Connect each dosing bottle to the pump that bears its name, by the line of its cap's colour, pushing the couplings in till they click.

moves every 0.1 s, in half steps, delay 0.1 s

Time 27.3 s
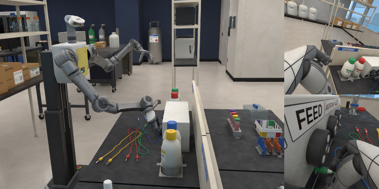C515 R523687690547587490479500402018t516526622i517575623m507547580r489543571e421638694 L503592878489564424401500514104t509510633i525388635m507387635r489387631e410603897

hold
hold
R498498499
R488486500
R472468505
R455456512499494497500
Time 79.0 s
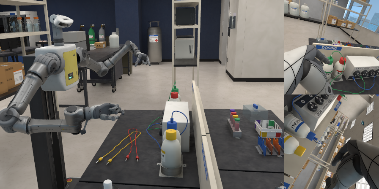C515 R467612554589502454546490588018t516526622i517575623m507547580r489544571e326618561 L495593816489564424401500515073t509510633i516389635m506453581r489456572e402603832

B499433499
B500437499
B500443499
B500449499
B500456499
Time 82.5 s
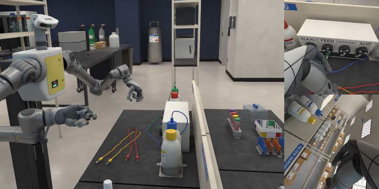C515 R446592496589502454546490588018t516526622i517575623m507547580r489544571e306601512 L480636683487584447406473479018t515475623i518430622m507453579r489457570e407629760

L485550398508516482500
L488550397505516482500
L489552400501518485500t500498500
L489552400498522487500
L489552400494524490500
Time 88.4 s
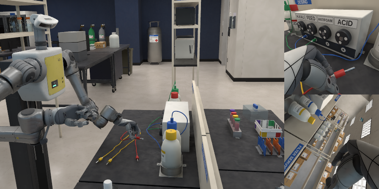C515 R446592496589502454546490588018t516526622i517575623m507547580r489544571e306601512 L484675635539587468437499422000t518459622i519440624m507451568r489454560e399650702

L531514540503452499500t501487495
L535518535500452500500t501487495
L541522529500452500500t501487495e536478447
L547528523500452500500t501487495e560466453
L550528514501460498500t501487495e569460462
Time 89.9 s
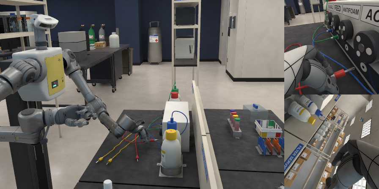C515 R446592496589502454546490588018t516526622i517575623m507547580r489544571e306601512 L502686645550587493486500401000t518459623i519440624m507451568r489454560e415640686

hold
hold
L509500500499500502500
L521502500e525482491
L526502498501500503500e534476491
L525502500501500503500t501493498e531476490
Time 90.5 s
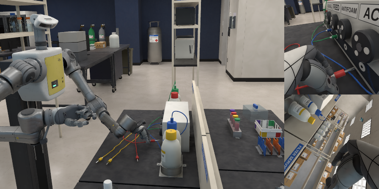C515 R446592496589502454546490588018t516526622i517575623m507547580r489544571e306601512 L505687644549587493486500401000t518459623i519440624m507451568r489454560e419637685

L521500500t501492497i502508496e522482489
L516496500499500502500t500494497i501507497
L512496500
L510498499
L506498501t501493498
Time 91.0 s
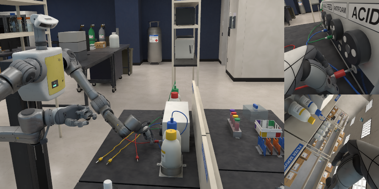C515 R446592496589502454546490588018t516526622i517575623m507547580r489544571e306601512 L510687643547588494486500401000t518460622i519440624m507451568r489454560e423634683

hold
hold
L499498502t501493498
Lt501493498
Lt501493498
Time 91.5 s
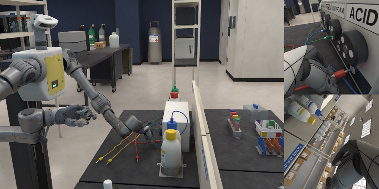C515 R446592496589502454546490588018t516526622i517575623m507547580r489544571e306601512 L511687643547588494486500401000t518459623i519440624m507451568r489454560e423634683

L500494500501500503500
L502490501501500507500t501493497e516486495
L502488501500500509500
L504490502501498507500
L511492501t501491497i502509496
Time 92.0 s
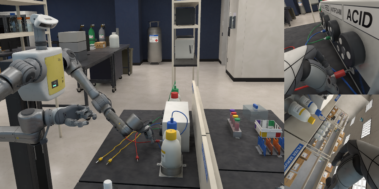C515 R446592496589502454546490588018t516526622i517575623m507547580r489544571e306601512 L511686643544590494486500401000t518459622i519440624m507451568r489454560e425632683

L516494500t501490496i502510495e522478489
L522496498t501488496i502511495e525476491
L525498500t501487495i502512494e525476488
L526496498t502486495i503513493e522476485
L530496499t502485494e523472483
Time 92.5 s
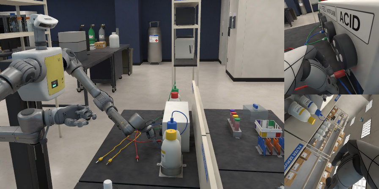C515 R445592496589502454546490588018t516526622i517575623m507547580r489544571e306601512 L514685643542591495487500401000t518460623i519440624m507452568r489454560e429628681

L529498498t502486494i502513493e521472482
L529494498t502486494e520474481
L529494498t501486494e516476484
Lt501486495e511484488
L517496498t501486495
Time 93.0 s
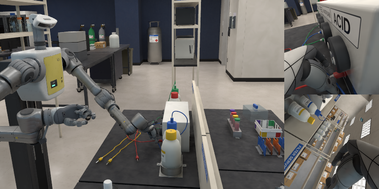C515 R445592496589502454546490588018t516526622i517575623m507547580r489544571e306601512 L517686642542591495488500401000t518460623i520440623m507451568r489454560e432624679

L509496500500502500500t502486495
L502496501t502486494
L497496501t501486494
L497496501t501486494
Lt501486494
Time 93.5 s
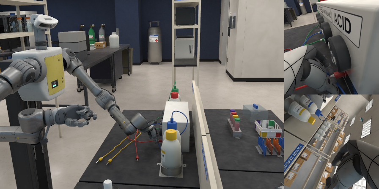C515 R446592496589502454546490588018t516526622i517575623m507547580r489544571e306601512 L516686642542591495488500401000t518459623i521440624m507451568r489454560e432626681

Lt501486494
Lt501486494
L499498502t501486494
Lt501486494
Lt501486494
Lt501486494
Lt501486494
Lt501486494
Lt501486494
Lt501486494
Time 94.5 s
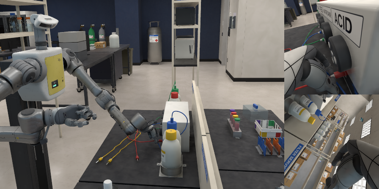C515 R446592496589502454546490588018t516526622i517575623m507547580r489544571e306601512 L516686642542591495487500401000t518459623i521440624m507451568r489454560e432626681

Lt501486494
Lt501489495i501511494m500500501r500500501
Lt499500498i499500498m500501506r500502505
Lt498511500i498489500r500500507
Lt498513500i497485500m500502509r500502509
Lt498513500i497486500m500500508r500502507
Lt499506500i498494500
hold
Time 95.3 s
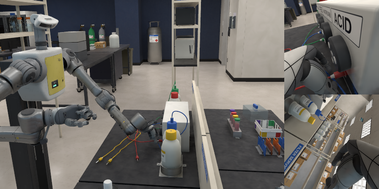C515 R446592496589502454546490588018t516526622i517575623m507547580r489544571e305601512 L516685642542591495487500401017t516473622i517425623m507453579r489457571e432626681

Li500501500
Li500501500
hold
L486488504
L470472504
L453460502499506502500
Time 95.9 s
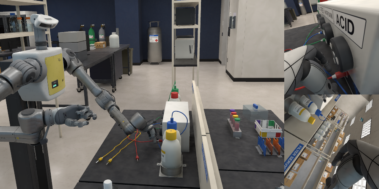C515 R446592496589502454546490588018t516526622i517575623m507547580r489544571e306601512 L513683643542591495487500401018t516474622i517425623m507453580r489457572e431628684

L441450499497514505500
L439452494494524511500
L451462489492536514500e495514554
L461472483490546518500
L468478480492550518500
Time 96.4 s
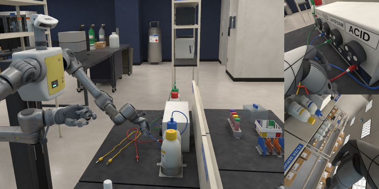C515 R446592496589502454546490588018t516526622i517575623m507547580r489544571e306601512 L500673639530593481462493408018t516474622i517425623m507453580r489457572e427634698

L471480475492550514500
L472482471491550509500
L473486469490550506500e509494542
L475490470491550504500
L476492469493552501500
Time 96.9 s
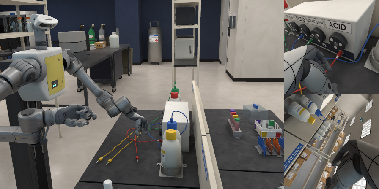C515 R446592496589502454546490588018t516526622i517575623m507547580r489544571e306601512 L493669632511593466430484431018t516474622i517425623m507453580r489457572e428634707

L475494466493552496500
L475500463492550489500
L475506463494548485500e503494531
L476516464496548482500e504494530
L480528466496548477500e499496527
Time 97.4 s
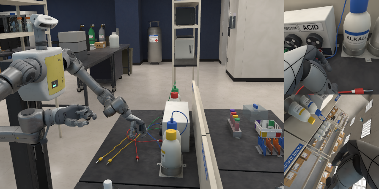C515 R446592496589502454546490588018t516526622i517575623m507547580r489544571e306601512 L485670621501592460404490474018t516474622i517425623m507453580r489457572e429632718

L485542473497536480500e491504516
L493552480496522486500e487510502
L497542489497512494500
L499520497
hold
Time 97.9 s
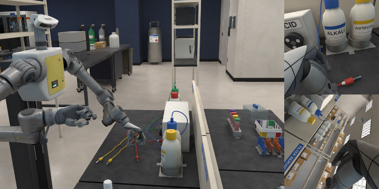C515 R446592496589502454546490588018t516526622i517575623m507547580r489544571e306601512 L484680616502591458400500494018t516474622i517425623m507453580r489457572e427633719

hold
L499498502
hold
L498502499t500498500i500502500
L499520490t501495500i501505500
L499538481t501495500
L499550477501502498500t500498500i500501500
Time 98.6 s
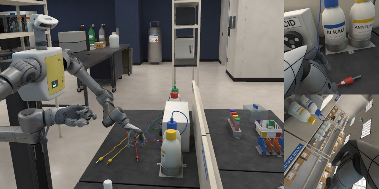C515 R446592496589502454546490588018t516526622i517575623m507547580r489544571e306601512 L484682615502591458400500494016t516472622i518427624m507453580r489457572e427634718

L498550478t500494498i500505498m500500498r500500498
L498538483t500498500i500502500m500501500r500499500e496506470
L497524489500500500500t500494499i501506499m500500498r500499498
L499510497t500501501i500499501m500500501r500500501
L497504501
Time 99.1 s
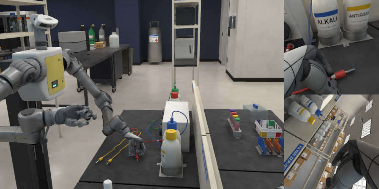C515 R446592496589502454546490588018t516526622i517575623m507547580r489544571e306601512 L484693609502591459400500495005t517465622i519433623m507453579r489456570e424637711

L499500502t499503501
Lt499504501i499497501
Lt500500501i500501501
Lt500496501i500504501
hold
Lt501495500i501505500
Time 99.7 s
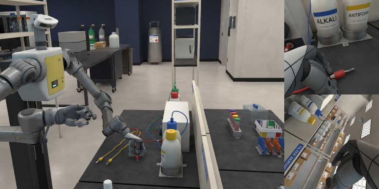C515 R446592496589502454546490588018t516526622i517575623m507547580r489544571e306601512 L484693609502591459400500495003t517463622i519435624m507453580r489457571e424637711

Lt501495500i501505500
Lt501495500i501505500
Lt500501500i500502500
Lt500496498i500504498m500500499r500500499
Lt501491496i501508495m500500497r500500497
